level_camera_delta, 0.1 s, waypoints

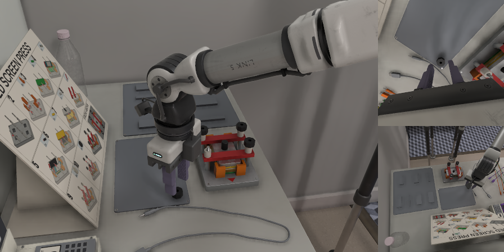R -24 476 496, 1 100 0, 50 -1 87, 36. Base. Camera 1268, 0 57 82, 100 0 0

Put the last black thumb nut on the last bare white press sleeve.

R500502500500500500500 B500500500
